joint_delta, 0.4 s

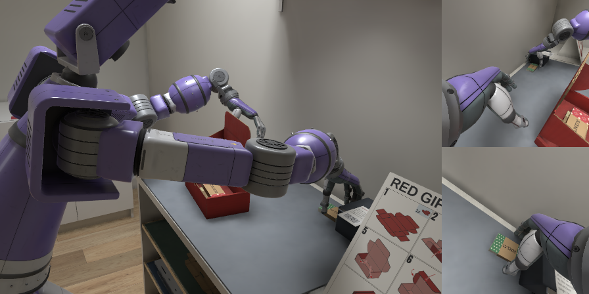R joints 107 25 -91 57 61 -50 42, 717 -157 863, -1 0 -100, 100 2 -1, 75, tips 15 2 125, 21 93 126, 4 91 125, -13 92 122. L joints 86 31 -27 64 82 -87 -12, 611 172 968, -30 -40 -87, -80 60 0, 76, tips 15 -1 124, 21 -92 126, 4 -92 125, -12 -93 122. Torso joints 406. Base. Camera -32 -830 1411, 45 81 -37, 88 -48 2

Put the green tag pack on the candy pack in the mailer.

R479481503462495524488491t500504500i500497500m500492500r500494500 Lt500500500i500500500m500500500r500500500 B500500500
